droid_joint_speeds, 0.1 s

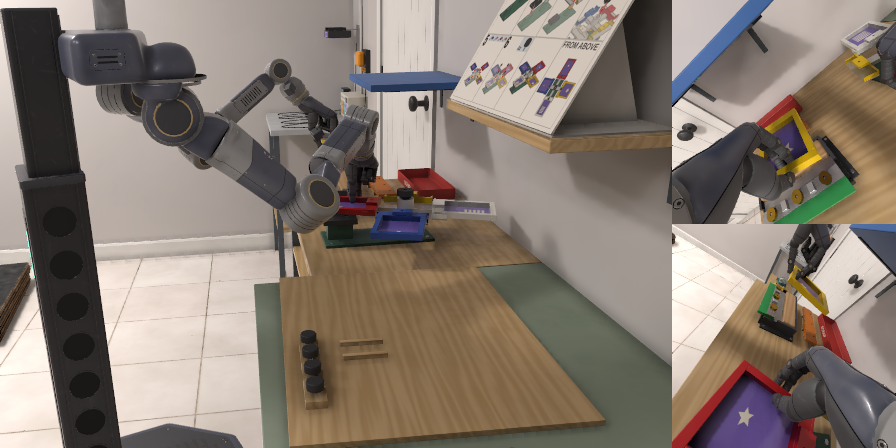R joints 13 55 -49 72 56 -75 -18, 568 9 83, -5 5 -100, 56 83 1, 7, tips 16 36 125, 24 59 126, 6 58 126, -10 43 56, -22 42 51. L joints 32 58 -27 74 42 -88 -19, 628 279 167, 5 -2 -100, -92 39 -5, 7, tips 14 -33 124, 23 -55 126, 5 -56 125, -10 -43 56, -22 -42 51. Torso joints 536. Base. Camera -202 -1367 517, 44 84 -31, 88 -47 -2

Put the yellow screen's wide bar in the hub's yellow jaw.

[0.17, -0.04, 0.03, 0.05, 0.39, -0.29, -0.71, 1.00, 0.000, 0.000, 0.000, 0.000, 0.000, 0.000, 0.000, 0.000, 0.000, 0.000, 0.000, 0.000, 0.000, 0.000, 0.000, 0.00, 0.00, 0.00, 0.00, 0.00, 0.00, 0.00, 1.00, 0.000, 0.000, 0.000, 0.000, 0.000, 0.000, 0.000, 0.000, 0.000, 0.000, 0.000, 0.000, 0.000, 0.000, 0.000, 0.000, 0.000, 0.000, 0.00]
